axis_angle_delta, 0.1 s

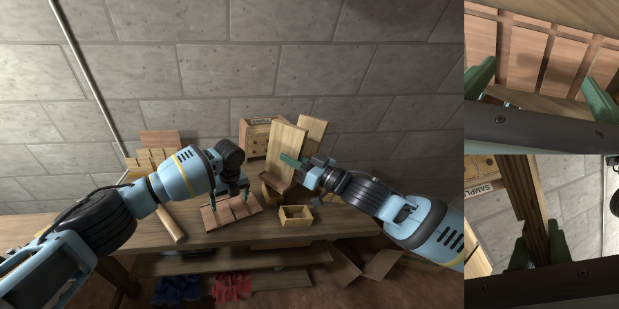R 589 -208 1051, 82 58 -1, -58 82 0, 18. L 563 -26 877, 0 -1 -100, 31 -95 1, 109. Base. Head -4 35. Camera 201 -7 1332, 82 -6 -57, -7 -100 0

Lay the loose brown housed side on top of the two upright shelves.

right position: -0.1 0.0 0.2; rotation: -0.44 -0.90 0.02 0.7; gripper: 0.0
left position: 0.0 -0.3 -1.4; rotation: 0.64 -0.36 -0.68 0.2
base: 0.0 0.0 0.0
head: 0.2 0.0
